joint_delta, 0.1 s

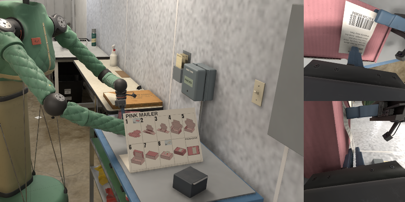R joints 55 16 -87 60 -17 67 -40, 759 153 101, -40 92 0, -24 -11 97, 9. L joints 28 38 -48 114 40 -89 77, 663 146 90, 20 -11 -97, 39 -90 18, 0. Torso joints 859. Base. Camera 1493 -1658 893, -32 89 -33, 93 36 6

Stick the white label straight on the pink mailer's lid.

R500499500498500500500506 L498499497495496504499500 B500500500
